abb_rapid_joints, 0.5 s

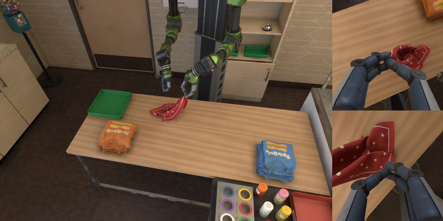R joints -26 -16 105 30 -50 124, 398 -28 159, 20 3 -98, -37 -92 -11, 0, tips 0 -3 144, 12 4 146, -12 3 146. L joints 6 -20 121 42 -81 77, 437 178 252, 46 1 -89, 3 -100 0, 0, tips 0 1 139, 12 -4 145, -12 0 143. Torso joints 843. Base. Camera 1240 780 1190, -49 -48 -73, -65 76 -6
T_ROB_R: MoveAbsJ [-26.2,-16.2,105.1,29.6,-50.1,123.8], vmax, fine, tool0;
T_ROB_R: g_MoveTo 0.0;
T_ROB_R: Set_thumb [0.0,-2.8,143.6];
T_ROB_R: Set_index [11.5,4.1,146.2];
T_ROB_R: Set_middle [-11.5,3.5,146.5];
T_ROB_L: MoveAbsJ [5.6,-19.5,121.2,42.4,-80.8,76.7], vmax, fine, tool0;
T_ROB_L: g_MoveTo 0.0;
T_ROB_L: Set_thumb [0.0,1.1,139.5];
T_ROB_L: Set_index [11.5,-4.0,144.6];
T_ROB_L: Set_middle [-11.5,-0.2,142.6];
Set_torso [842.6];
Set_base [0.0,0.0,0.0];

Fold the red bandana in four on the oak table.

T_ROB_R: MoveAbsJ [-23.7,-17.6,110.6,31.1,-53.8,116.9], vmax, fine, tool0;
T_ROB_R: Set_thumb [0.0,-2.1,142.9];
T_ROB_R: Set_index [11.5,1.0,145.4];
T_ROB_R: Set_middle [-11.5,0.9,145.2];
T_ROB_L: MoveAbsJ [7.0,-20.1,122.7,43.2,-81.2,75.2], vmax, fine, tool0;
T_ROB_L: Set_thumb [0.0,-16.6,128.4];
T_ROB_L: Set_index [11.5,14.8,133.9];
T_ROB_L: Set_middle [-11.5,14.4,134.4];
Set_base [0.0,-0.1,0.0];
